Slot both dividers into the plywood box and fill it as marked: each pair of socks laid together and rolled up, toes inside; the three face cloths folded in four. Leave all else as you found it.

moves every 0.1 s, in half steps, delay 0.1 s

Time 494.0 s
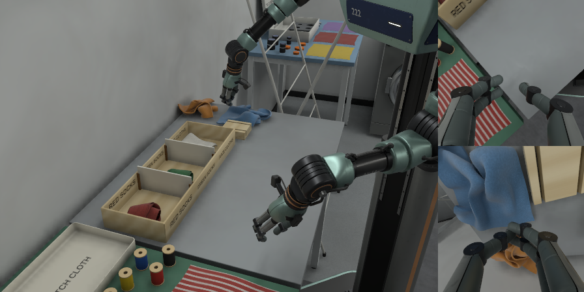C530 R506679650489596524440513421000t500499643i512503645m488503645e570567637 L526675446471590533591515539025t500522646i512479647m488479647e616615455

Rt500497501
hold
R504496499500498500500
R507496499502494499500
R512496498502490496500t500498501i500501500m500501500
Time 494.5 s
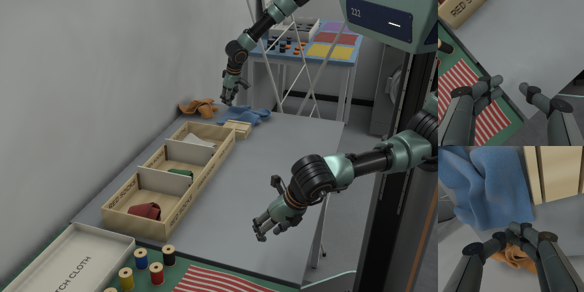C530 R507679650489596525441513420000t500497643i512504646m488504646e570567637 L526675446471590533591515539025t500522646i512479647m488479647e616615455

R516496497503484495500t500497501i500502500m500502500
R520496496504480492500t500490502i500508501m500509501
R524496498505476491500t500491502i500506501m500507501
R527496498507472489500t500489501i500510501m500510500
R529494497507468486500t500496501i500504501m500504500
